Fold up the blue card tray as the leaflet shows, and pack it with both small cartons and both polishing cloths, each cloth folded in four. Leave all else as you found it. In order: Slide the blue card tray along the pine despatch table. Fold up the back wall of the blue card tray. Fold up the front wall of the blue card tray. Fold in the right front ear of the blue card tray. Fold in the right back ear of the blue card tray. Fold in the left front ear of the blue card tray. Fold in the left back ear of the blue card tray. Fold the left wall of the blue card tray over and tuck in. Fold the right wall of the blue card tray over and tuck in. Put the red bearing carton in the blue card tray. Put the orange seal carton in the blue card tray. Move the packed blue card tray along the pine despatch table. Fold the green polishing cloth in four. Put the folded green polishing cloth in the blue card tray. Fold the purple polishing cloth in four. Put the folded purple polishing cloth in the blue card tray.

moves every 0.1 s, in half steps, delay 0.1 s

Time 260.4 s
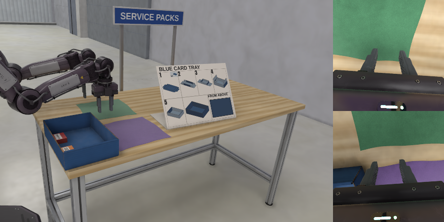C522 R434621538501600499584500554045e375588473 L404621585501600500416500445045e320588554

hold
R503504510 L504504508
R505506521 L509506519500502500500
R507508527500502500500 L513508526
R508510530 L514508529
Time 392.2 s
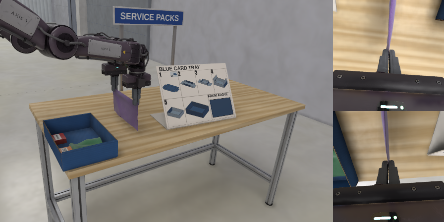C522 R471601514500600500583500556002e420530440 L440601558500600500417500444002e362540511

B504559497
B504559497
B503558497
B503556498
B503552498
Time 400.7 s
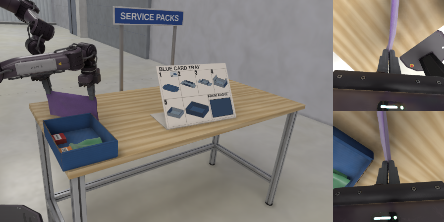C522 R422605530503598517522483596002e352561464 L370605541511598515478518404002e329519593

R504522518 L503520520503498502500e510480503
R504522522503498500500 L504520522503498502500e513478499
R504522525 L504522525503500502500e513476499
R504522525504500498500 L503524527502500504500e511480498
R504522525 L503524527504498505500e508488499
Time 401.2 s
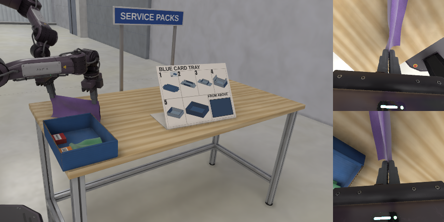C522 R423611535504598519521481596002e356561464 L371611547509598518478520404002e332514593

R504524525503500500500 L503524527505498503500
R505526528504500498500 L505526528
R505526528504500498500 L505526528503500502500
R505526528503500500500 L505526528
R505526528503500500500 L505526528504500501500e490518500
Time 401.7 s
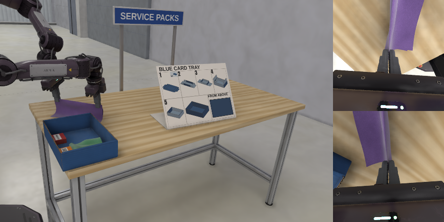C522 R425619543505598521521478595002e362559465 L373619555506598521478522405002e332514592

R505526528504500498500 L504526530
R505524528504500498500 L504526530503500500500
R505522528503500500500 L505524528503500500500
R504520530503500500500 L505522528503498500500
R505518528504500498500 L505518528504498498500
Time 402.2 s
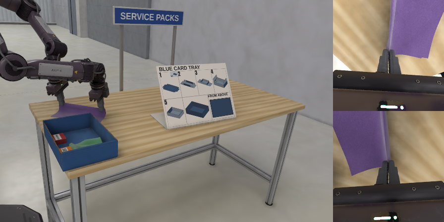C522 R427626552505597524521476595002e368556469 L375626563505597524478525406002e330517593

R504516525504500498500 L505516528
R504512525503500500500 L506514526503500500500
R503510524503500500500 L503512524503500500500
R503510520503500500500 L502510518
R500504510 L502504511
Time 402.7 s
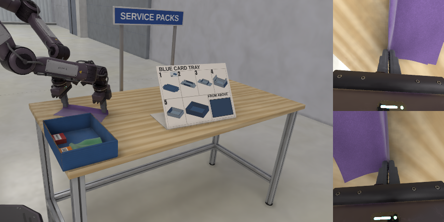C522 R429631559506596526521473594002e373552475 L377631571506596526479527406002e329518593

R499498502 L499500502
hold
hold
hold
hold
R499502502 L500502503503502500500
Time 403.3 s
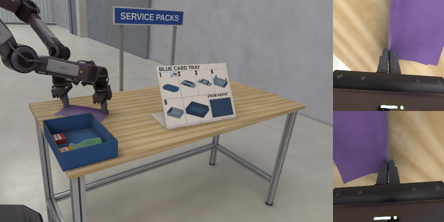C522 R429632560506596527521473594002e374551477 L377632572506596527479527406002e328518593

R499504504501500498516 L500504507503502500516
hold
R498498499 L499500502
hold
hold
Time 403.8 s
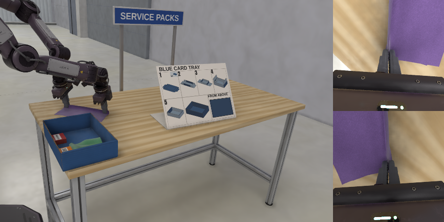C522 R429632561506596527521472594008e374551477 L377632573506596527478528407002e329519593

hold
hold
R499500502 L499500502
R500500507 L500500507
R500500510502500501500 L502500511
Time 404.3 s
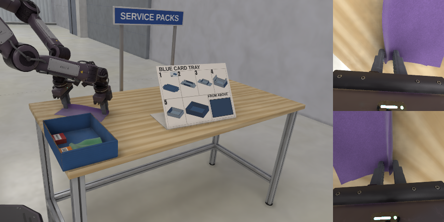C522 R429633562506596527521472594018e375550478 L377633574506596528478528407018e328519593

R501500513503500500500 L502502514
R501502513503500500500 L502502514503500500500
R501502513503500500500 L501502516
R501502513503500500500 L501502516503500500500
R501502513504500498500 L503502517506500499500
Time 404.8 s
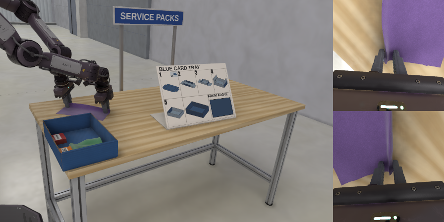C522 R430632566507595529521470593018e377546482 L378632578507596529478529407018e328518594

R502500514506500499500 L502500518506500499500
R501500513506500499500 L500500517506500499500e508496496
R499498512506500499500 L501498516506500499500
R499494509 L500494510506500499500
R499486504503500500500 L499488504
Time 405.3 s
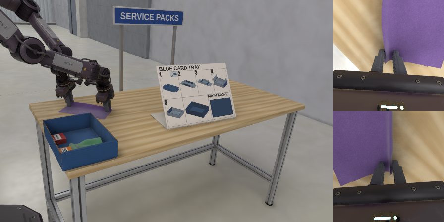C522 R431632570508594533521467592018e378545484 L379632582507594533479534408018e329517594

R497480500 L500480500
R496484495 L498484499
hold
hold
hold
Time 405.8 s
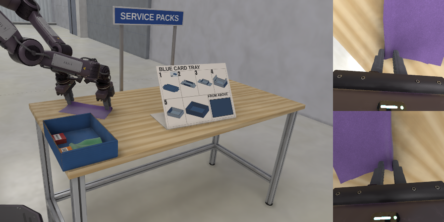C522 R431629570508594533521466592018e377546483 L379629582508594534479535409018e328516595

hold
hold
hold
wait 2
R500500500 L500500503
R501500506503500500500 L501502508503500500500
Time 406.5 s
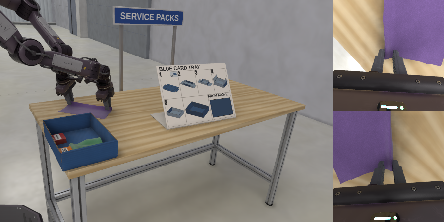C522 R431630570508594533521466592018e377546483 L379630582508594534479534409018e328516595

R500500510506500499500 L500504510504500498500
R499504509506500499503 L502504511504500498503
R500502507 L502504511506500499500
R503500507504500498495 L501502508506500499495
R503500507506500499500 L500502507
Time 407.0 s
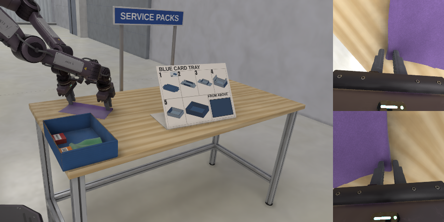C522 R432631574508593537521462590021e379543486 L380631586509592537479538410018e329517594

R498502506506500499489 L500504510504500498492
R499500509 L500504510506500499500
R498500506504500498500 L501502508506500499500
R499500504506500499500 L503500507506500499500
R499498502506500499500 L501500506
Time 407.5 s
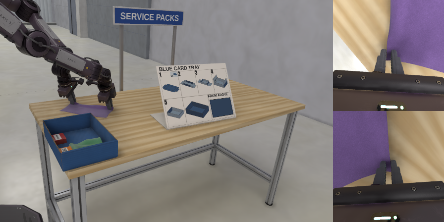C522 R432632577509591540520458589010e380539489 L380632588509591541479542412010e329517593

R498498503 L500500507503500500500
R499498502 L500498507
R497492500501500498500 L499496504503500500500
R496488495e510504490 L500492500
R498484489e512506484 L499484494
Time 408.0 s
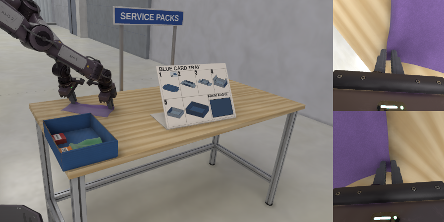C522 R433632579510590543520456588010e383536491 L381632590510590543479544413010e329517593

R498478486e505518476 L499478492
R491484489e502514484 L497486493
R495490494502500501500e503498502
L498498499
hold
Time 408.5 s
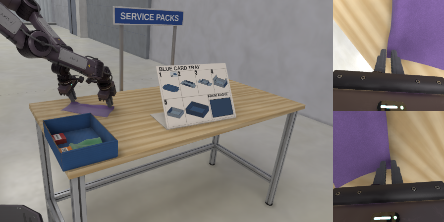C522 R433629578510590543520455587010e383540486 L381629589510590543480545413010e329516594

hold
hold
R497494493
hold
hold
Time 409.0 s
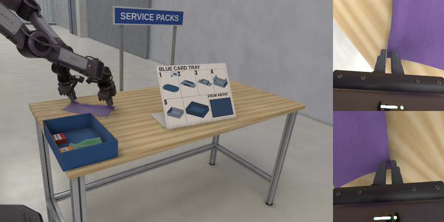C522 R433629578510590543520455587010e383540486 L381629589510590543479544413010e329516594

R496496495
hold
hold
R494488484494504501504 L499490494494504501504
R494480471490510503509 L499482492489510502509
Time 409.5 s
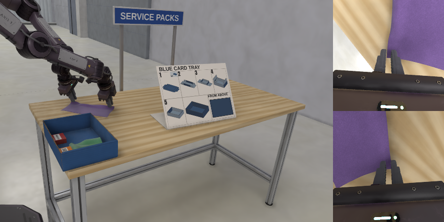C522 R433629578510590543520456587010e382541486 L381629590510590543479544413010e329516594

R491476464489512502500 L498476489489512502500
R489474463488514504513 L498476489488514504513
R488474465488516504500 L501476491488514504500
R491478464488516504505 L503478492489516505508e496474512
R488478465488518506500 L505478493489518505500
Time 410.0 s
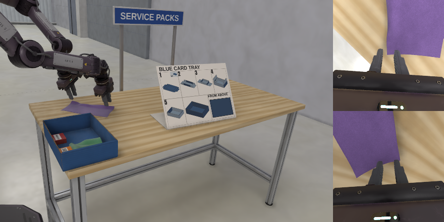C522 R430622568512594531533467588028e378549476 L381623587512594531467533412028e325508600

R487476464488520506505 L505478493488520506505
R485476462488520506500 L506476495488520506500
R484478464488520506504 L509474494488520506503
R482482467490520507500 L508480496488522506500
R485486470490522507503 L510486503491524506504
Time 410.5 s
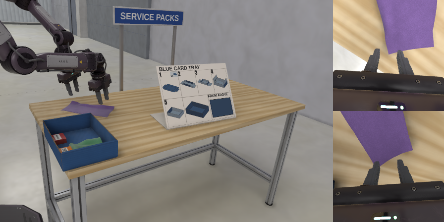C522 R427617559511598519550478584037e374552473 L383617586511598519450522416036e324504602

R484492474493526507500 L513492509491524506500
R482496480495526507503 L515496513494526505503
R481498482495526507500 L516498516495526504500
R481498482495526507500 L517498514495526504500
R481500482497526508500 L516498512495528507500
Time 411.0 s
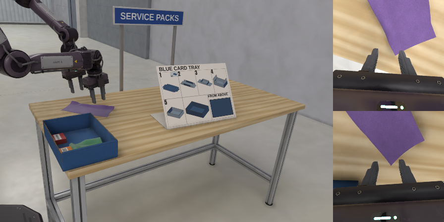C522 R423615553508599510570487570043e369555472 L387616589509599509430513430043e324501603

R482498484498526506500 L516498509497526505500e530494482
R487498491498516503500 L511498505498514503500e519496487
R495498497499504502506 L503496500500504500505
R498500496500500500503e513494506 L498498499500500500503
R491498496502508501500 L506498502499510502500
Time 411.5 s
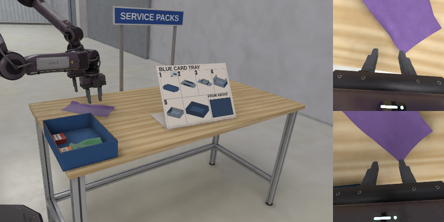C522 R419615551505600507581492557043e366556471 L390616591507600504418508443043e328500600

R483498493502520504500 L516500502499522502500
R475500494503526507500 L522498501499526502500
R473498493503528507500 L523496499499526504500
R473498496504528505500 L523498499500528503500
R476500500504528505500 L522498496499528502500
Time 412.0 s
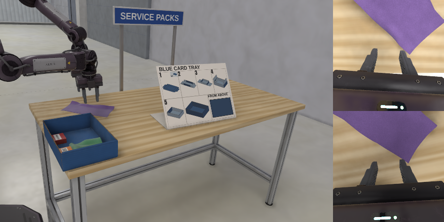C522 R414615550502600508591495541046e362558470 L395616593505600502409505459046e333500597

R477498501504526505500 L521498495499526502500
R477498501505526503500 L522498493500526503500e522516472
R479500502505526503500 L520498492500526503500e522520472
R480500503505524503500 L516498492500524503500e519522474
R481498506505522503500 L514498490500524503500e520516472
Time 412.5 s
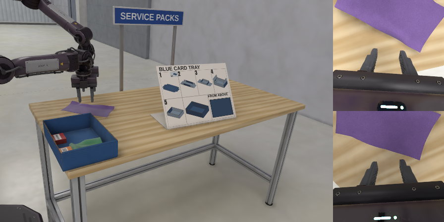C522 R408615550500599512599498516046e357559468 L401616592503600500401503484046e338502591

R481498506505522503500 L513498489500522503500
R484498508506522502500e501500498 L514496488499522502500
R486498512507520500500 L512498484500520500500
R490498515507520500500 L508498481500518500500
R488500516506518499500 L505498479500518500500e510512483
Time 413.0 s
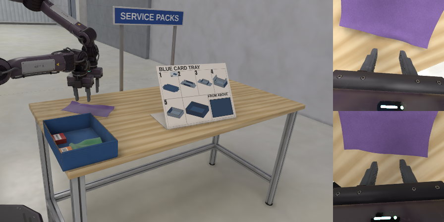C522 R403615554502598518600499493046e354560467 L406616588501600500400501507046e343503584

R491498516506516499500 L505498479500516500500e507512483
R494498515506514499500 L501500481500514500500
R496498509506510499500 L499498487500510500500
R499498502
R498498499500500500500
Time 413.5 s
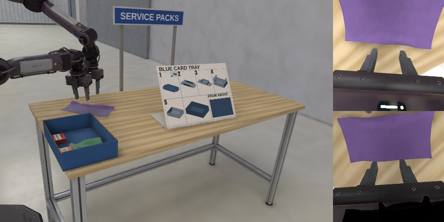C522 R402615558505597522598499480046e353560467 L408616584500600499402501520046e344504583

hold
R498500499
R500508497e507506505 L497506498e503514492
R500522497e507522505 L497522498e503528492
R500534497e504536505 L497536498e503542492
